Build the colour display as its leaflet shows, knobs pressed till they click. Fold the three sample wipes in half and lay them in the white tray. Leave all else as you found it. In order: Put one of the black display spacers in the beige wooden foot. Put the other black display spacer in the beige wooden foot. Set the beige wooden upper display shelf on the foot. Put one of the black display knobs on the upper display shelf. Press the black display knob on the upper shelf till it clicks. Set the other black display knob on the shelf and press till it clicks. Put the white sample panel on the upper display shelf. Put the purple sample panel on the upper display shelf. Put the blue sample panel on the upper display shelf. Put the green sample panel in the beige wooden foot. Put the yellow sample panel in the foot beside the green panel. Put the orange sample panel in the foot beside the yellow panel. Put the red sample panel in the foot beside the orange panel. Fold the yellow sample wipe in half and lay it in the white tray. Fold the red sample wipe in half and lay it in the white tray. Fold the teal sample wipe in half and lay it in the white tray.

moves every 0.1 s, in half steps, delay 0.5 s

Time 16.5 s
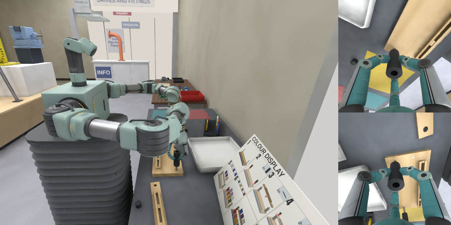C522 R514629419500600500421500562023t500482645i518511646m483511646e489563353 L510629499500600500453500412023t500518646i517490645m481489646e468573556

R496514498 L498512500t499476486
R496514500 L498512500t499476486
R496512500 L498514498t499476486
R498512500 L498514498t499476486
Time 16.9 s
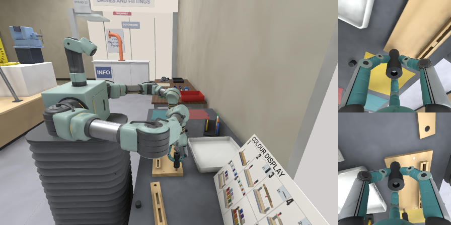C522 R514632419500600500421500562023t500482645i518511646m483511645e489565354 L510632499500600500453500412023t500518646i517490646m481489646e468576556

R498512498 L498514500t499476486
R498512498 L498512500t499476486
R498510498 L498510500t499476486
R498508500 L498508500t498476486
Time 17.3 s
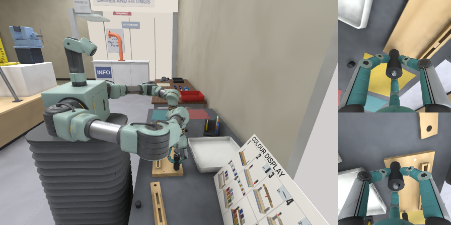C522 R514634419500600500421500562023t500482645i518511646m483511646e489567354 L510634499500600500453500412023t500518646i517490646m481489646e468577556

R498506500t501522488i468482476 Lt498476486
Lt498476487
Lt498476486
Lt498477487i473513483
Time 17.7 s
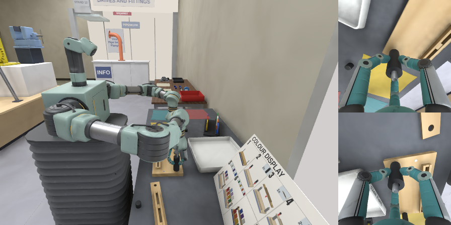C522 R514637419500600500421500562023t500482645i518511646m483511646e489568354 L510637499500600500453500412023t500518646i517490646m481489646e468578555

Lt498477487
Lt498476487
Lt498476487
L498498500t498477487
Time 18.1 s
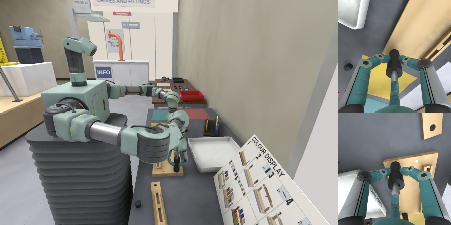C522 R514638419500600500421500562023t500482645i518511646m483511646e489569354 L510638499500600500453500412023t500518646i517490646m481489646e468579555

Lt498477487
Lt498477487
Lt498476487
Rt501518491i473485482m526488485 Lt499481490i477511487m527516482
Rt500507497i489494495m511495496 Lt500492497i491504496m511507495
Rt500499500i501500500m499500500 Lt500501500i501500500m499500500
Rt500498500i501501500m499501500 Lt500502500i501499500m499499500
Rt500497500i502501500m498502500 Lt500503500i502499500m498499500
Rt500497500i503502500m497502500 Lt500503500i503498500m497498500
Rt500488500i509505500m491505500 Lt500512500i510494500m490495500
Ri508504500m492504500 Li509495500m493496500
hold
L498496498
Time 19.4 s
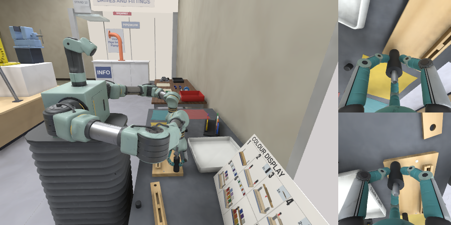C522 R514638419500600500421500562028t500480646i520512646m480512646e489569354 L510638499500600500453500412028t500521646i519489646m479488646e468579555

hold
R498498498
hold
hold
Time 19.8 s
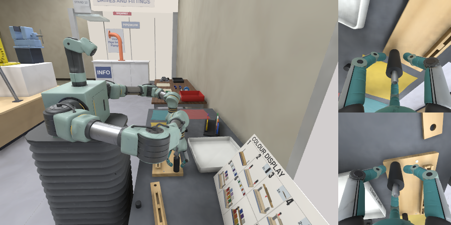C522 R514638419500600500421500562047t500469646i527516646m473516646e489569354 L510638499500600500453500412048t500532646i527484646m472484646e467579555

R498480500 L496486498
R498458500 L496472498
R498426500 L496450500
R496404498 L498430500
R492394484 L498418500
R487400470500496500500 L500414502
R481428455500486500500 L508422512
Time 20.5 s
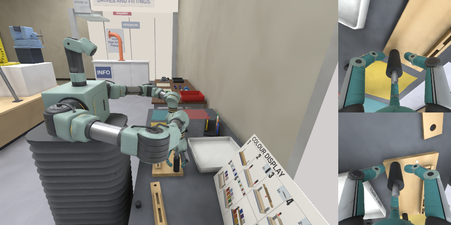C522 R514637419500600500421500562050t500467646i529517646m472517646e489568354 L510637499500600500453500412050t500533646i529483646m472484646e468578555

R480460445500474500500 L521434527
R474486431498466502500 L533458543
R470500417498462502500 L542480555
R467504409500460500500 L548498563
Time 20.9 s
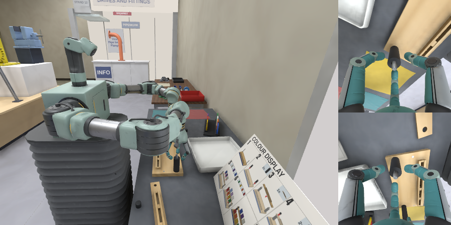C522 R514625419500600500421500562050t500467646i529517646m472517646e488561353 L510629499500600500453500412050t500533646i529483646m472484646e468573556

R463506403500458500500 L550506565
R463508403500458500500 L550508567
R463508403500458500500 L548508567
R465508407500460500500 L550510567
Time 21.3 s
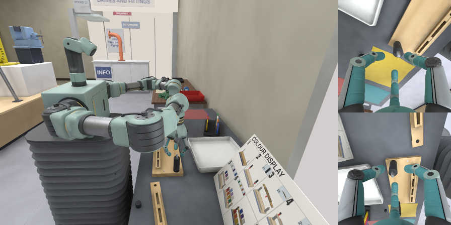C522 R511617411500600500415500553050t500467646i529517646m472517646e484555345 L513618503500600500453500412050t500533646i529483646m472484646e468566557

R466506413500460500500 L550512565
R468508421498460500500 L548518565
R472512427498460500500 L546526563
R472520427500464500500 L542538559
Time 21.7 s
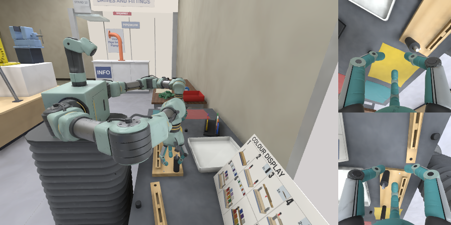C522 R505618394500600500405500530050t500467646i529517646m472517646e474554329 L522619514500600500453500412050t500533646i529483646m472484646e466565558

R472530423500468500500 L539548551
R470548421500476500500 L531560541e517542478
R470564423500480500500 L523568533
R474572433500484500500 L515568524
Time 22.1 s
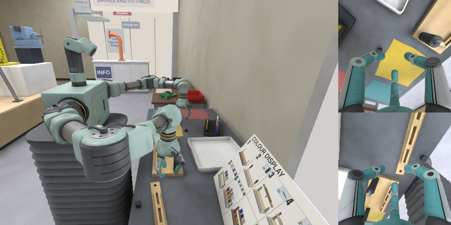C522 R501619382500600500401500511050t500467646i529517646m472517646e466554321 L529621523500600500453500412050t500533646i529483646m472484646e467565557

R478572445498488500500 L511562518
R483560460498490500500 L508548514
R489546472 L504536510
R492528484500496500500 L502522506
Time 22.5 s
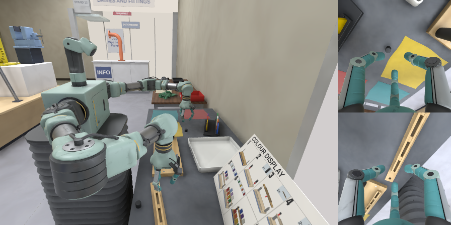C522 R497624370500600500400500492050t500467646i529517646m472517646e456556313 L536628532500600500453500412050t500533646i529483646m472484646e469568555

hold
hold
hold
hold
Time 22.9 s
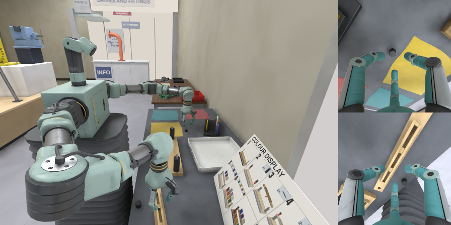C522 R493635361500600500401500485050t500467646i529517646m472517646e449562307 L539638535500600500453500412050t500533646i529483646m472484646e470574553

R498498500t500503500i498498500m502498500 Lt500496500i497502500m503502500
R498502500t500505499i493496498m507495498 L498502500
R498506500t500501500i498499500m502499500 L498506500i497502500
R498510500t500506499i492495498m508495498 L498510502t500495499i494504498m507504498
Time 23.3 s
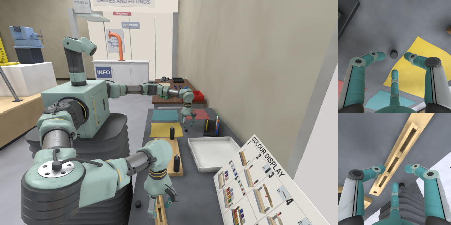C522 R492639359500600500401500483050t500467646i529517646m472517646e448563307 L539642536500600500453500412050t500533646i529483646m472484646e470576553

R498512500t500499501i502501501m498501501 L498510502t500499500i499501500m501500500
R498514500i502501501 L496512500t500496499i495503499m506503498
R498514502 L496512500t500502501i502499501m498499501
R498514502 L496512500
R498512502 L498512500
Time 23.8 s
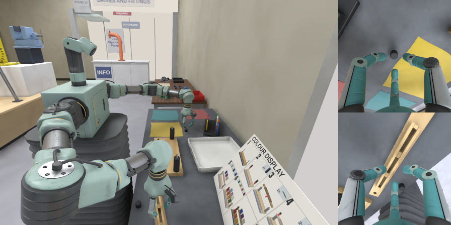C522 R493640358500600500401500483040t500471645i524514645m476514646e448564307 L539643536500600500453500412041t500528646i525486646m476486646e470577552

R498512500500498500500 L498512500i501499501
R498512500 L498512500
R498514500 L498512502
R498514500 L498512502
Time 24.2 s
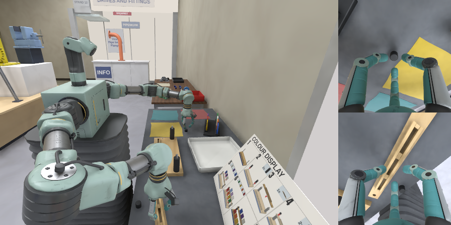C522 R493643358500600500401500483043t500470646i525515646m474515646e448565307 L539645536500600500453500412037t500527646i523487646m478487646e470577552

R498514500500500498500 L498512500
R500512500 L498512500
R498512500 L498512500
R498512500 L498512500
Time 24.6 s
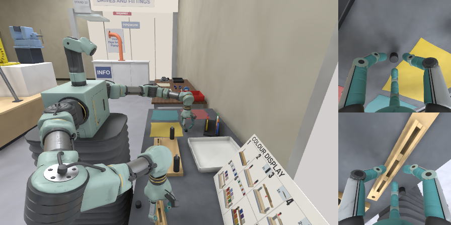C522 R493645358500600500402500482044t500470646i526515646m474515646e448566307 L539647536500600500453500412041t500529647i525486647m476486646e470579552

R498514502 L498510500
R500514502 L498510502
R500512502 L498510502
R498510500 L498510502
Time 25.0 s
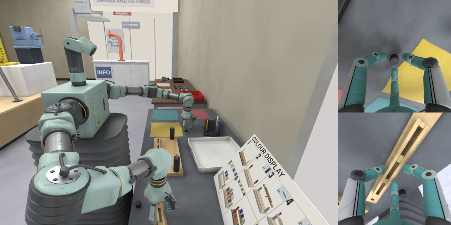C522 R493648358500600500402500482044t500470646i526515646m474515646e449567307 L539649536500600500453500412041t500529647i525486647m476486646e471580551

hold
L496502500
hold
hold
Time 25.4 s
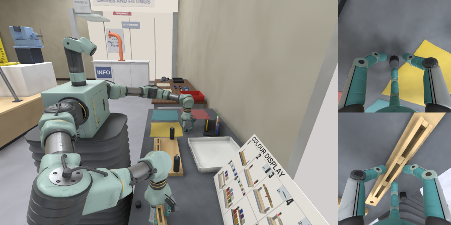C522 R493650359500600500402500482044t500470646i526515646m474515646e449568307 L540651537500600500453500412041t500529647i525486647m476486646e471581551

hold
Rt500504500i497498500m503499500 Lt500495500i496502500m503502500
Ri496498500m504498500 Li495503500m504502500
Rt500505500 Lt500494500i495503500m504502500
Rt500505500i496498500m504498500 Lt500495500i495503500m504502500
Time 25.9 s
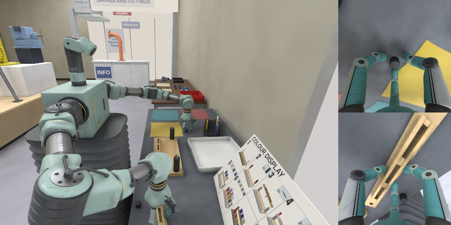C522 R493651358500600500402500482044t500470646i526515646m474515646e449569308 L539653537500600500453500412041t500529647i525486647m476486646e471582551

Rt500499500i501500500m504498500 Lt500495500i495503500m504502500
Ri501500500 Lt500495500i495503500m504502500
Rm504497500 Lt500495500i495503500m504502500
Rm504497500 Lt500495500i495503500m504502500
Rm505497500 Lt500494497i492505496m507504497
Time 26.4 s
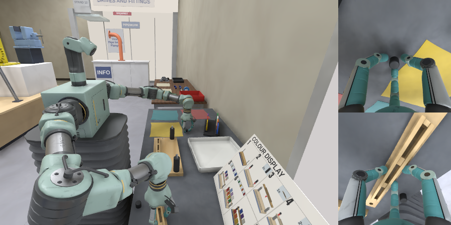C522 R493651358500600500402500482038t500473647i523514646m476514646e449569308 L539653537500600500453500412032t500524647i521488647m479488647e471582551

Rm505497500 Lt500481489i476514483m523514484
Rt500507498i492495497m509494496 Lt500470480i464521468m536521470
Rt500521491i475486487m524485485 Lt500468477i462522463m539522465
Rt500532483i464479474m535478471 Lm538520466
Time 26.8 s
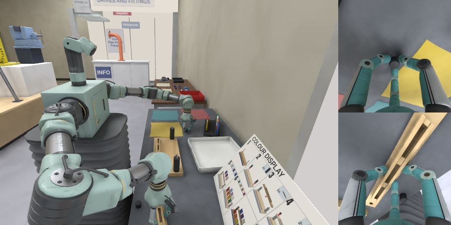C522 R492651359500600500402500482037t500472647i524514647m479513647e449569308 L539653537500600500453500412021t500517647i516491647m483490647e471582551

Rt500534479i469479474m531477470 Li462523463m538519467
Rt500536479i477479478m525478475 Lt500470479
Ri477480478m524478476
Rt500535480i477479478m525478475
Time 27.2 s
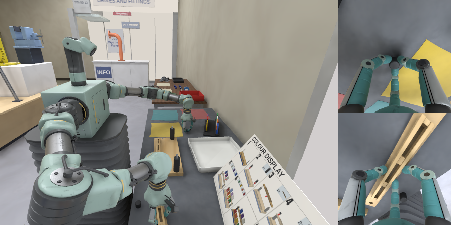C522 R493651359500600500402500482033t500473647i522513646m482512647e449569308 L539653537500600500453500412016t500515646i514492646m485492645e471582551

Rt500534480
Ri476479477m524477474
hold
hold
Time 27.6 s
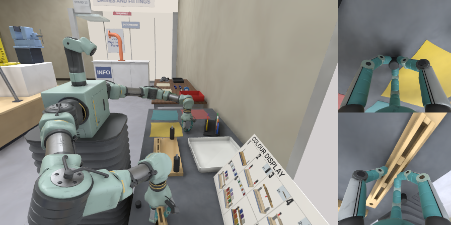C522 R493651358500600500402500482017t500475646i506511640m496511641e449569308 L539653537500600500453500412015t500514645i513491646m485493645e471582551

hold
Lt500471480i463525463m539518467
R498498502
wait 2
R498496502i512499506m488498505
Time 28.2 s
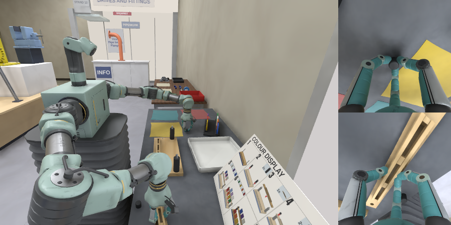C522 R493651358500600500402500482017t500476646i507511641m496511641e449569308 L539653537500600500453500412015t500514645i513491646m485493645e471582551

Rm486499505
Ri514497506m478497506
Ri517490504m475494505
R496500500i515488503m478492503
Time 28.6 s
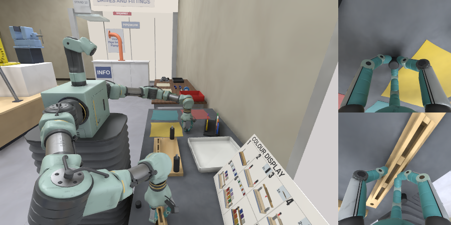C522 R493651359500600500402500482017t500476646i507511641m496511641e449569308 L539653537500600500453500412015t500514645i514492646m486492645e471582551

Ri511486502m485489502
Ri505482499m495482499
Ri501480498m499481499 Li461523462m537519467
hold
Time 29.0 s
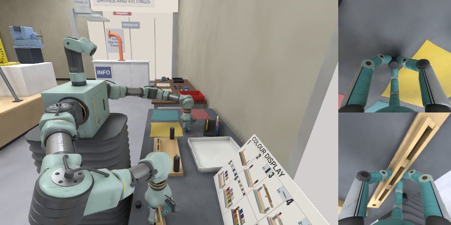C522 R493651359501600500402500482028t500486642i514522647m486522646e449569308 L539653537500600500453500412015t500514645i514492646m486492645e471582551

hold
R496504500t500511494i499492500m501493500
R496502500t500501500i500501500m500500499
Rt500498500i502501500m498501500
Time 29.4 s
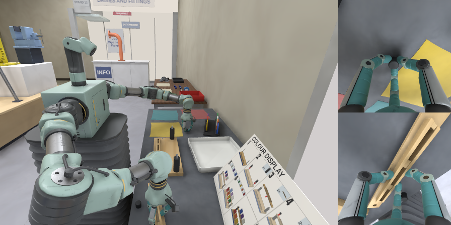C522 R493650359500600500402500482034t500489640i518524648m477525648e449568308 L539653537500600500453500412015t500514645i515492646m486491645e471582551

Rt500498500i503501500m497501500
Rt500497499i505501500m495502500
Rt500490502i511502500m491501500
Rt500483504i511501498m490498499
Rt500480505i510499498m492495498
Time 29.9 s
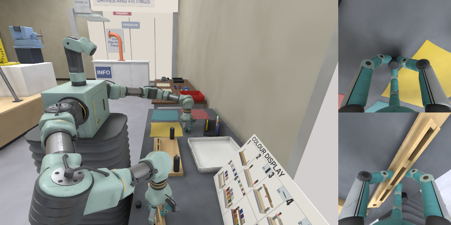C522 R493650359500600500402500482035t500488641i518525648m477526648e450568308 L539653537500600500453500412015t500514645i515492646m486491645e471582551

R498498500t500489503i507493498m494493498
Rt500497501i502493500m499494499 Li460522461m537518468
Rt500501501i499495501m503496501
Rm504497501
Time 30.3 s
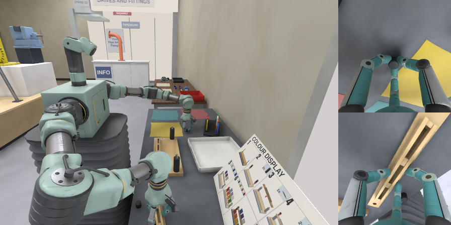C522 R493651359500600500402500482047t500479642i524526648m472526648e449569308 L539653537500600500453500412015t500514645i515492646m486491645e471582551

Rm504497500
Ri499499500m504498500
Rm502499500
Rm501500500
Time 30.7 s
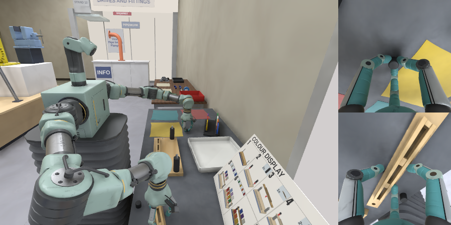C522 R493651359500600500402500482058t500465646i532519646m466519646e449569308 L539653537500600500453500412015t500514645i514492646m486491645e471582551

Rm499501500
hold
R496498498m500500499 Lt501472481
R494498498500498500500
R494498496
Rm500500501
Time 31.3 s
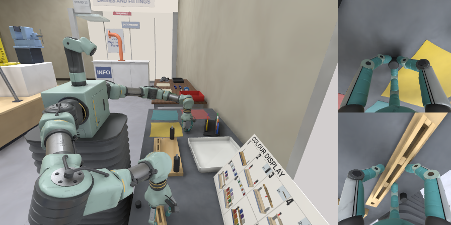C522 R493651359500600500402500482053t500466647i530518647m470518647e449569308 L539653537500600500453500412015t500514645i514492646m486491645e471582551

Rm500500501
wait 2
Rt500505500i493496500m507496500
Ri491494500m505497500
Rt500505500i495497500m505497500
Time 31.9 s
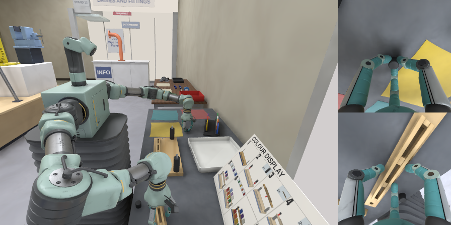C522 R492651358500600500402500481053t500466647i530518647m470517646e449569307 L539653537500600500453500412015t500514645i514492646m486491645e471582551

Rt500505500i496497500m505497500
Rt500505500 Lt501472482i460523460
Rt500504499i494496498m505497498
Rt500507497i489493495m510494495
Rt500511495i485491493m513492493
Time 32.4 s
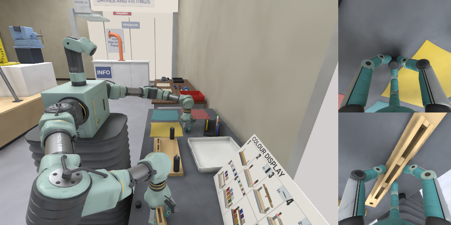C522 R492651358500600500402500481042t500470647i524514647m475515647e449569307 L539653537500600500453500412015t500514645i514492646m486491645e471582551

Ri490493495m509493495
Rt500512495i494492497m505493498
Rt500511496i498492498m501493499
Ri499492498
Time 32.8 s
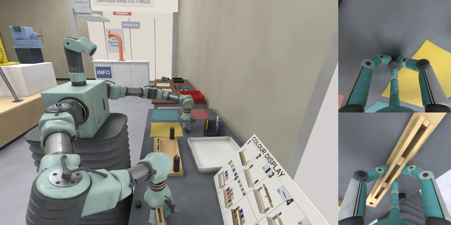C522 R492651358500600500402500481034t500474647i520513647m479513646e449569307 L539653537500600500453500412015t500514645i514492646m486491645e471582551

Rt500510497i500492499m500493499
Rt500509497i501492499m498493500
Ri502493500m497494500
Rt500508497i503494500m496495500 Lt501472482i459522459m537518469
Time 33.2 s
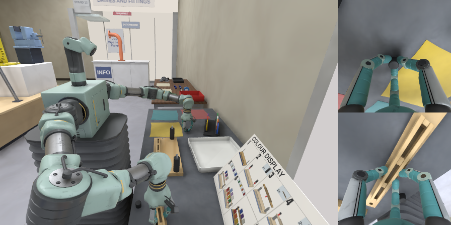C522 R492651358500600500402500481025t500474646i513511644m486511644e449569307 L539653537500600500453500412015t500514645i514492646m486491645e471582551

Rt500507497i504495500m496496500
Rt500506498i504496500m496497501
hold
Rt500510496i501494499m499495499
Rt500511496m501494499
Rt500510497
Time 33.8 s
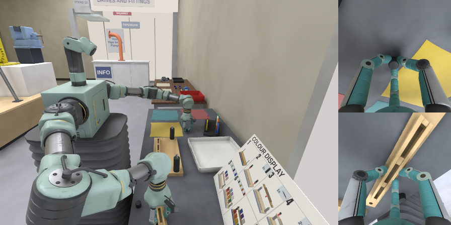C522 R492651358500600500402500481026t500473647i514511645m484511645e449569307 L539653537500600500453500412015t500514645i514492646m486491645e471582551

Rt500510496i499493498m501493498 Lt501473483
Lt501473483
Ri500494499m500494499 Lt501473483
Rt500511496i500493499m500494499 Lt501472482
R498494500t500513495i498492498m502492498 Lt501472482i460523458
R496488500t500512496i499492498 Lt501473482
R496480500m501492498 Lt501473482
R498472502 Lt501473482
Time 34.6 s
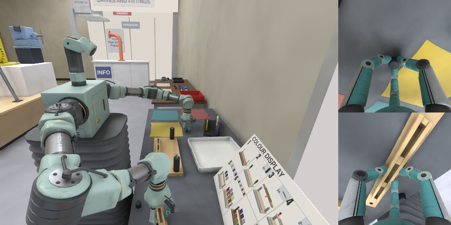C522 R492651358500600500402500481028t500473646i516510645m483510645e449569307 L539653537500600500453500412015t500514645i514491646m486491645e471582551

R498464502t500512496i500493499m500494499 Lt501473482m537517469
R498464502 Lt501473482
R498474500t500511496i500494499 Lt501473482
Rt500510496i501495499m500495499 Lt501473482
R498492500t500509497m499496499 Lt501473482
